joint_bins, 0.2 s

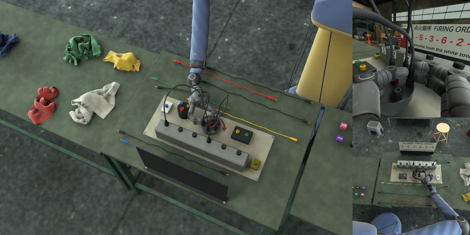R joints 41 66 -95 84 41 26 160, 773 -461 954, 77 64 -8, 64 -77 5, 12, tips 0 -18 158, 15 17 160, -15 17 160. Torso joints 930. Base. Camera 1499 -17 2623, -36 -31 -88, -51 86 -9

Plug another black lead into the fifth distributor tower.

128 128 128 128 128 128 128 25 128 127 128 128 128 128 128 128 128 128 128 128 128
